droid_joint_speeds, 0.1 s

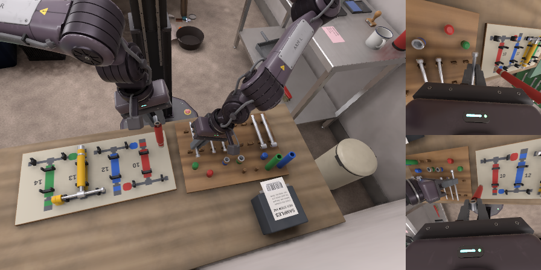R joints 73 32 -77 104 -84 -8 -21, 438 -40 1022, 0 23 -97, 0 -97 -23, 17. L joints 56 38 -77 89 -63 -7 130, 469 68 899, -1 -43 -91, -1 -90 43, 7. Torso joints 840. Base. Camera 754 -50 1522, -44 21 -87, 23 97 11

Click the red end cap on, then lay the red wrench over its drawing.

[-0.01, 0.00, -0.01, -0.01, 0.01, -0.01, -0.01, 1.00, -0.22, 0.11, 0.29, -0.35, 0.50, 1.17, -0.45, 1.00, 0.005, 0.000, 0.000, 0.00]
